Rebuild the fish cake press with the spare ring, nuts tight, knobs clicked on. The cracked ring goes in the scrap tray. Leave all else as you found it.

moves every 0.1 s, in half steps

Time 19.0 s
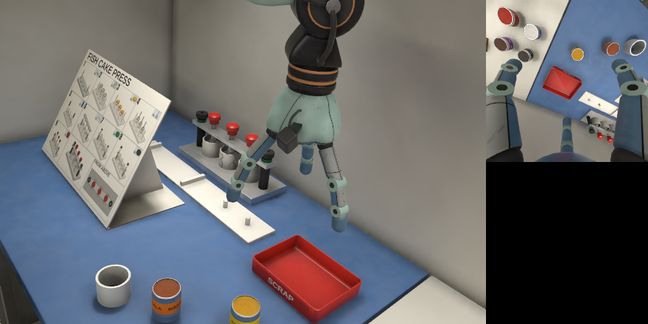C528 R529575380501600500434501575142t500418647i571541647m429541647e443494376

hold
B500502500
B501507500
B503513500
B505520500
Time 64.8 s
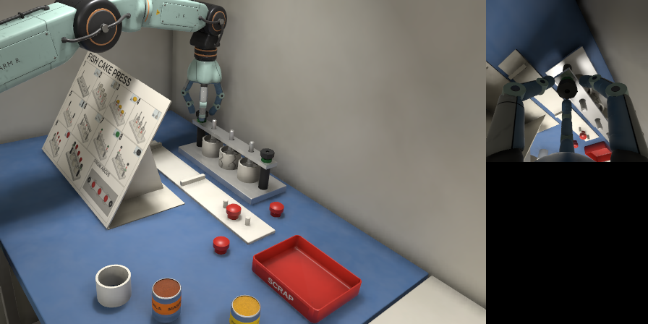C528 R483614540500600500591500459045t500469647i526515647m473515647e430546471

hold
hold
hold
R500502500
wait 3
R502500501500498500500t500512500i490494500m511494500
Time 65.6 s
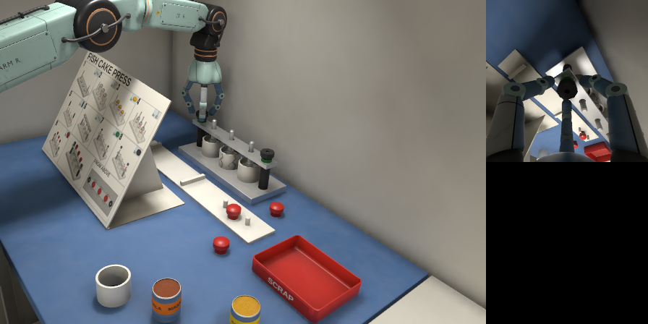C528 R483614540500600500592500460045t500470647i526515647m473515647e430546471

R502500501500496500500
R500500500500490500500t500502500i496498499m504498499
R500500500500476500500t500507497i488493495m511494495
R500500500500442500500t500515492i481489488m520489488
R500498500500410500500i481489490m519489490
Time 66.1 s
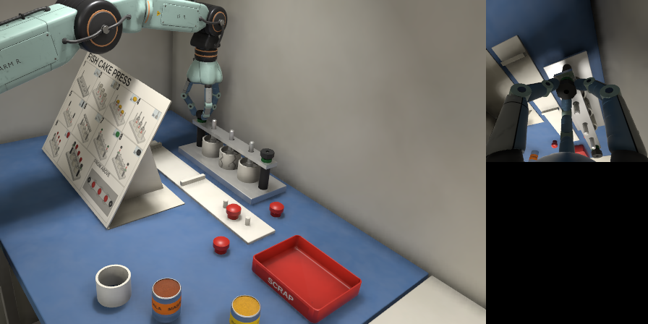C528 R483614540500600500599500483027t500478646i518511646m481510646e430546471

R498498499500394500500i482488489m518490490
R498498499502388501500t500516493i481487489m520489489
R500498500501390503500t500517492i478485486m523488487
R500498500500392500500t500518491i477484485m524487485
R498498499500390500500m524487486
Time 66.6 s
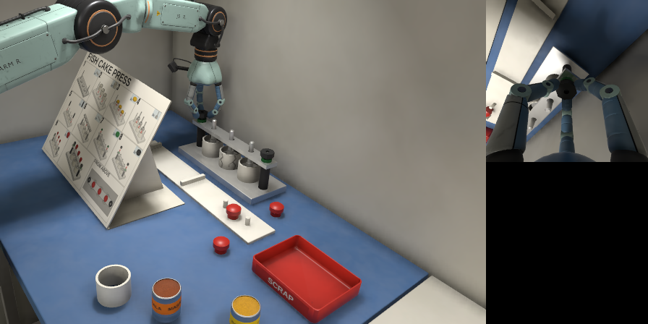C528 R483614540500600500557500582026t500479646i517511646m482510646e430546471

R498498499500390500500m523487486
R501498498502390501500
R501498498501388503500
R501498498500392500500
R501498498500390500500
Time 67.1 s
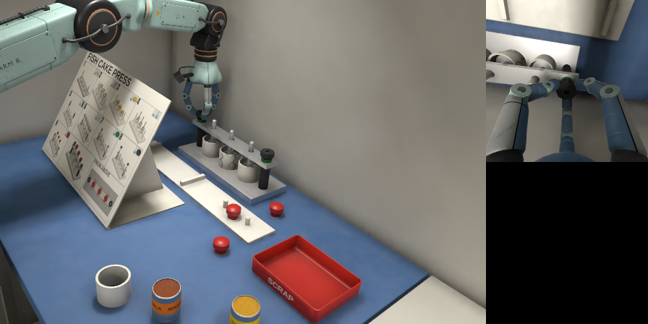C528 R483614540500600500458500591026t500479645i517511646m482510646e430546471

R501498498500390500500
R501496498500390500500
R500496500502390501500
R500498500502392501500
R501498498500390500500
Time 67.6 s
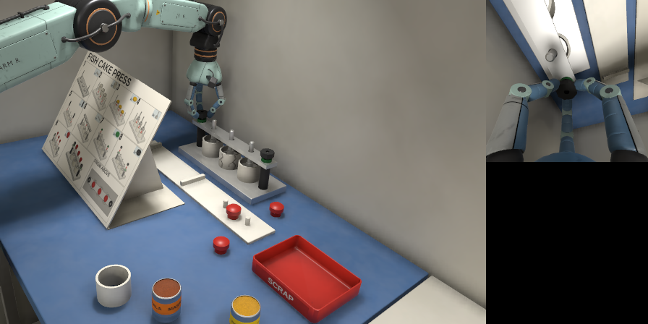C528 R483614540500600500400500509026t500479645i517511646m482510646e430545471

R502496501500390500500
R502496501500390500500i478483485
R500498500502398501500
R500498500502436501500
R502498501500478500500
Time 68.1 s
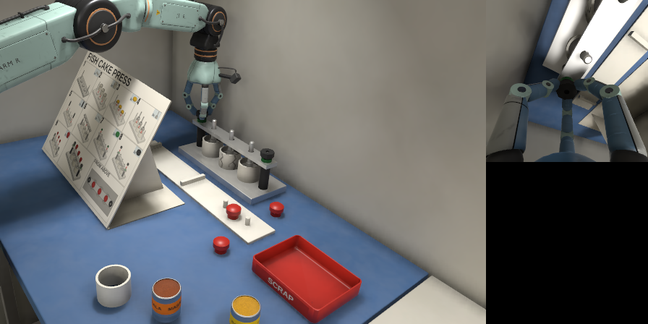C528 R483614540500600500424500435026t500479645i517511646m482511646e430546471

Rt500515493i480485487m520488488
Rt500517492i479484486m522487487
R500500500500500500500t500518492i477483485m523486486
hold
hold
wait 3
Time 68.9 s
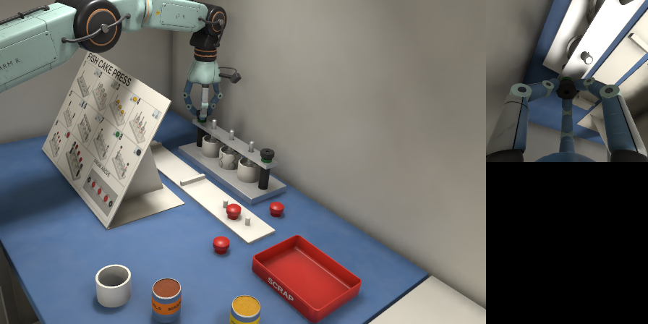C528 R483614540500600500425500434026t500479646i518511646m482511646e430546471

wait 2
Rt500517492i478484486m522487487
R500498500500502500500t500508497i489492495m511493495
R500498500500504500500t500499500i500500501m500500501
R500498500500512500500t500498500i502501500m498501500
R500498500500524500500t500496500i503502500m496502500
R501500498500558500500t500492500i507504499m493503499
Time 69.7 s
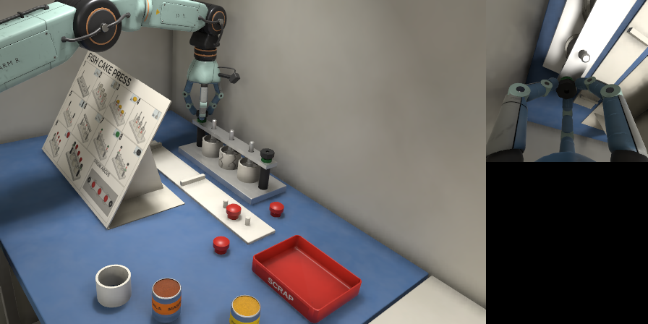C528 R483614540500600500419500442031t500476646i520512647m480512646e430545471

R501500498500592500500t500492500i507504499m492504499
R500500500498606499500t500495500i506503500m494503500
R500500500498608499500m497501500
R499500502500608500500m499500501
R500500500500610500500m500500501
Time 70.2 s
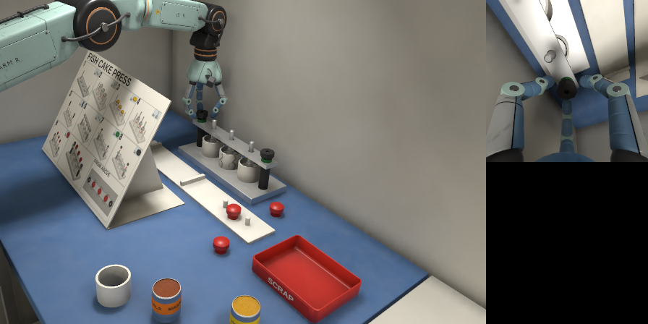C528 R483614540500600500403500524046t500469646i527516646m473515646e430545471

R500500500498610499500
R500500500498610499500
R500500500500610500500
R500500500500608500500
R500500500500612500500
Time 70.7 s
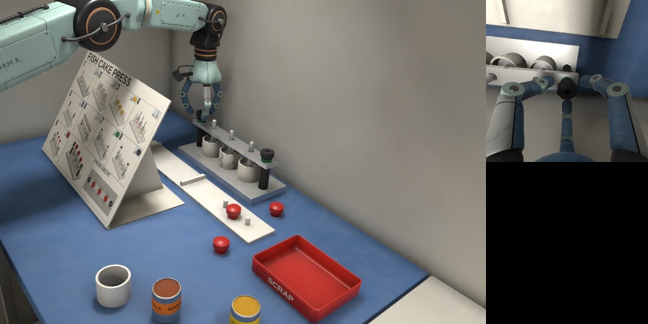C528 R483614540500600500482500598047t500469646i527516646m473516647e430545471

R500500500498612499500
R500500500498610499500
R500502500500610500500
R500500500500608500500
R501498498500612500500
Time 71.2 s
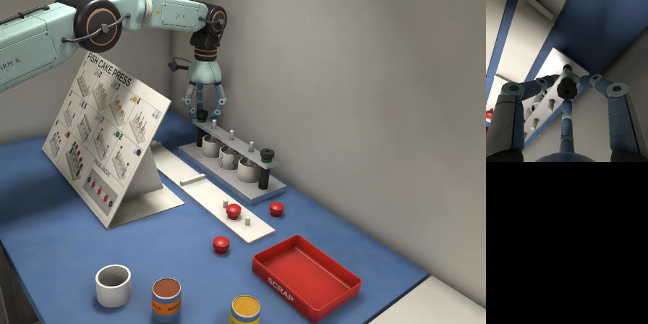C528 R483614540500600500569500573047t500469646i527516646m473516647e430546471

R500500500498612499500
R500500500498608499500
R500502500500610500500
R500498500501602498500
R500498500500564500500
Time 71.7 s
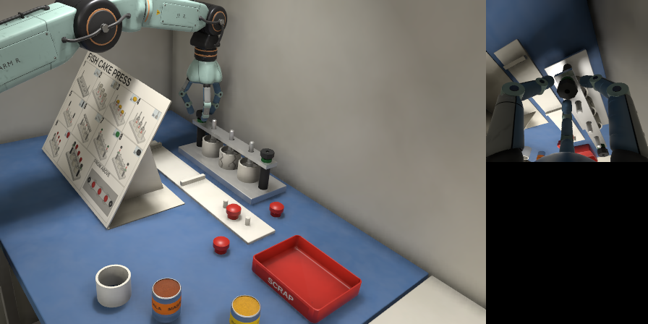C528 R483614540500600500597500476047t500469646i527516646m473516647e430545471

R500500500500522500500
hold
hold
R500500500500496500500t500505501i495497500m506497500
R500500500500494500500t500511501i490494500m511494500
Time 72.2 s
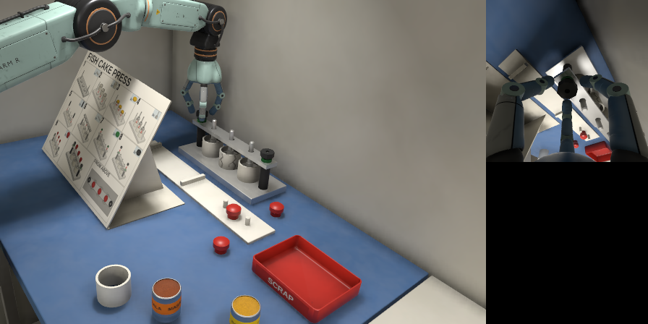C528 R483614540500600500591500459047t500469646i527516646m473516647e430545471

R500500500500490500500t500511500i490494500
R500500500500478500500t500503499i496497499m505497498
R500500500500442500500t500509496i488493495m512493494
R500500500500408500500t500516492i480487488m521489488
R499498502502394501500t500520490i476484484m525487485
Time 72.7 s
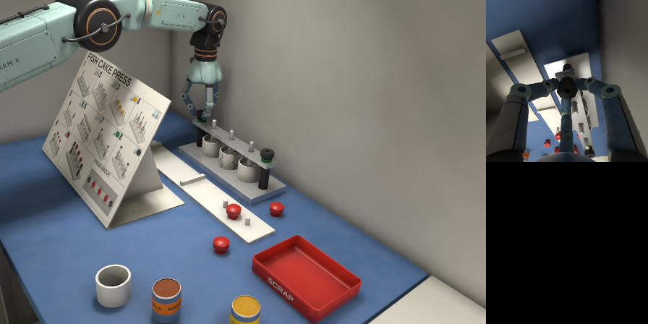C528 R483614540500600500600500502027t500478646i519512646m482509646e430545471

R499498502502392501500
R500498500500390500500t500518491i477484485m525489485
R498498499500390500500m525490486
R497498501501390503500
R497498501501390503500
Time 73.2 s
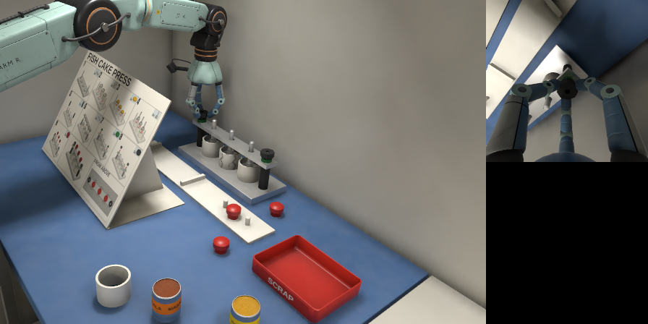C528 R483614540500600500557500582026t500479645i518512646m482509646e430546471

R498498499500392500500
R498498499500390500500
R496498498500390500500i478483486m525490486
R496498498502388501500
R496498498501388503500
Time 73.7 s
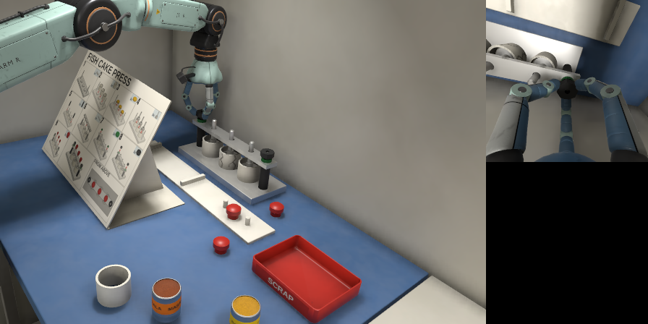C528 R483614540501600500458500591026t500479645i518512646m482509646e430545471

R496498498499392502500i478483485m526491486
R497498497500392500500
R497498497500392500500
R499498497500392500500
R499500497500390500500
